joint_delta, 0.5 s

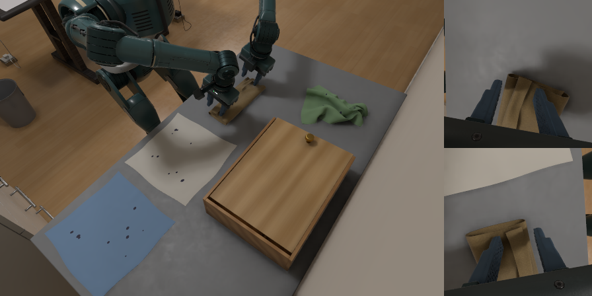R joints 111 18 -126 84 -51 75 141, 454 -96 32, -28 1 -96, -96 3 28, 44. L joints 103 20 -115 82 -61 83 142, 460 91 31, -28 2 -96, 96 -2 -28, 44. Torso joints 258. Base. Camera 933 -595 739, -41 43 -80, 78 62 -6

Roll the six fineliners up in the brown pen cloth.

R515515497558494480529500 L510521498561496484534500 B500500500
